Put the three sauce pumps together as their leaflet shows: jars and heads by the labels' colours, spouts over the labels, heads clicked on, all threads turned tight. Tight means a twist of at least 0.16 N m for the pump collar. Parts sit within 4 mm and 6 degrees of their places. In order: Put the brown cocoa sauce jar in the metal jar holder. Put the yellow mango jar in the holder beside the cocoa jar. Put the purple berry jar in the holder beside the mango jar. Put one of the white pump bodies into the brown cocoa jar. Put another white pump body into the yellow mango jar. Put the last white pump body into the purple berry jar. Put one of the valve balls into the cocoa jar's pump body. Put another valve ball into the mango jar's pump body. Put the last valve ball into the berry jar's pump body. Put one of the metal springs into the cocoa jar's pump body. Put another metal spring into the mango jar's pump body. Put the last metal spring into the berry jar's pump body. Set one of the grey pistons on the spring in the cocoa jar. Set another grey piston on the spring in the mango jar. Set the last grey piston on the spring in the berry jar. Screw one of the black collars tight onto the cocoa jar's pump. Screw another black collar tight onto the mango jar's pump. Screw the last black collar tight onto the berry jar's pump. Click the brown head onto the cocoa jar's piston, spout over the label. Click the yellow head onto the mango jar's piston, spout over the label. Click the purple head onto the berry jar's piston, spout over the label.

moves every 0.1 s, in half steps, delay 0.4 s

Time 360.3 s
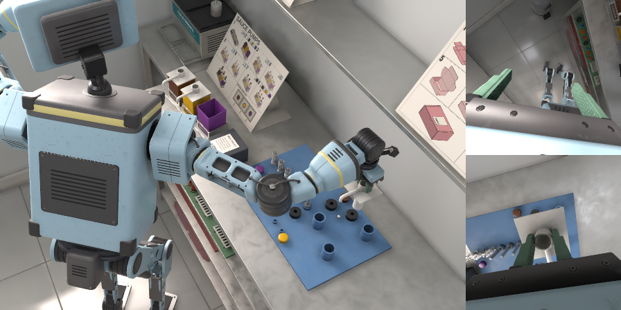C549 R604833511515599507547499412031e531797472 L358794621500600500598500478110e291776612

R418494577502498501500e508502510
R418494577502498501500e512500515
R419496578e518500524
R419494578502498501500e522498532
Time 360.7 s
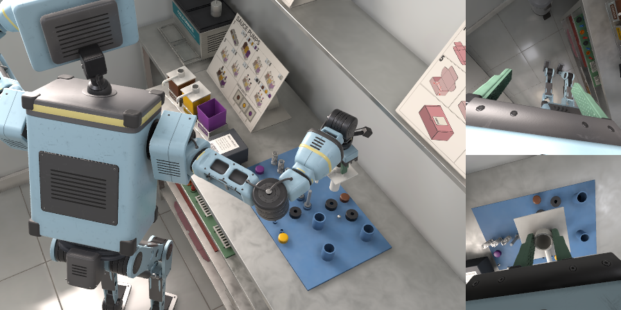C549 R587830527514599507549499413031e529797470 L358794621500600500598500478110e291775612

R419494578502496501500e527498542
R418494577e530500549
R418494577501498503500
R419492576
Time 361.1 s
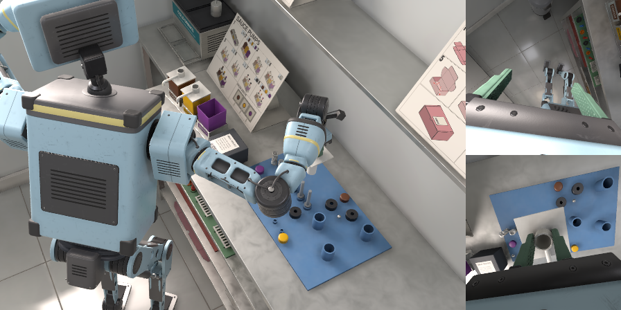C549 R569828543514599507550499413031e531798473 L358793621500600500598500478110e291775612

R419492576500498500500
R419494576500496500500
R420494574
R420492574502498501500
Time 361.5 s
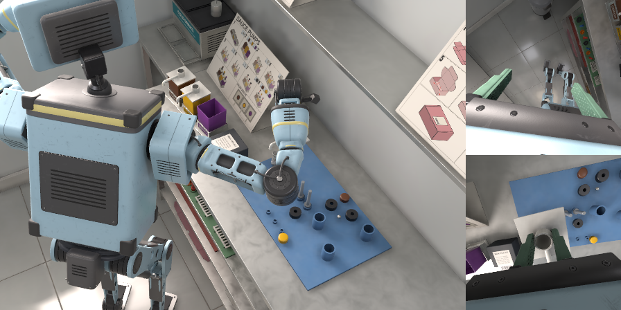C549 R551827560514599508551500414031e538797483 L358794621500600500598500478110e291775612

R419492576
R419492576500498500500
R420494577500496500500e501494618
R421494575e491492614
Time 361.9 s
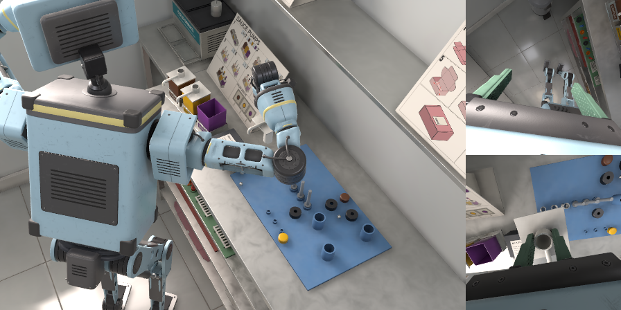C549 R533825576514599508553499415031e544796502 L358793621500600500598500478110e291775612

R420492574502498501500e481492615
R420494574e474482608
R419498576502498501500e468468599
R420502574e461462592 Le498494496
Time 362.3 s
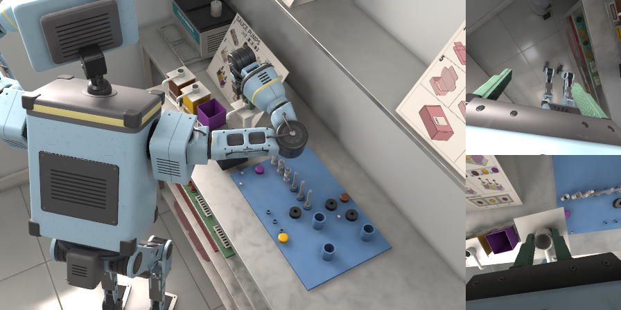C549 R513824595514599508555499416031e545795533 L359793621500600500598500478110e291775612

R426512568500498500500e457478587
R436522561
R456544541500498500500
R478554522
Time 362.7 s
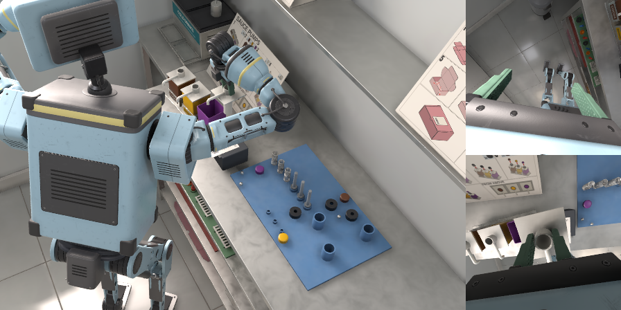C549 R497823609513599509555500417031e540791551 L359793621500600500598500478110e291775612

R492574504502498501500
R499588497
R501580498
R500558500
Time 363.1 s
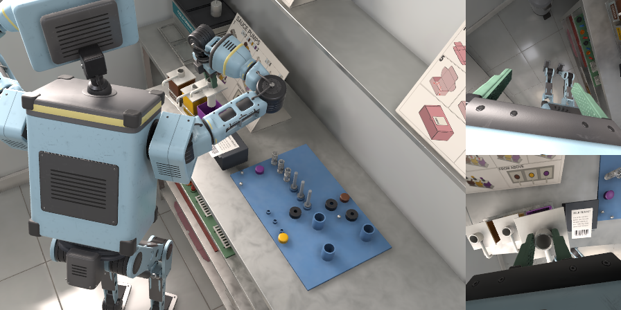C549 R483830623513599508556499417031e531791568 L358794621500600500598500478110e291775612

R498528499
R499508497
hold
hold
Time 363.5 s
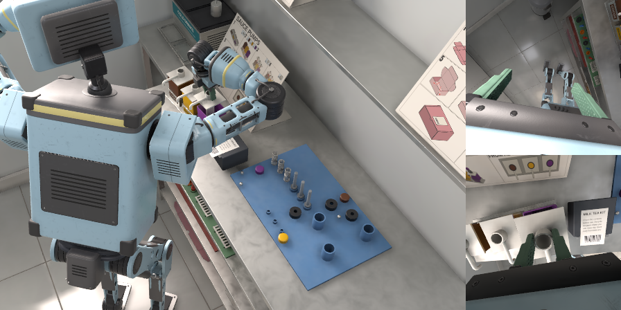C549 R483845623513599509557500418031e532798567 L359793621500600500598500478110e291775612

R507510507
R511520512497502501500e499500502
R507524507
R503522502500500500500
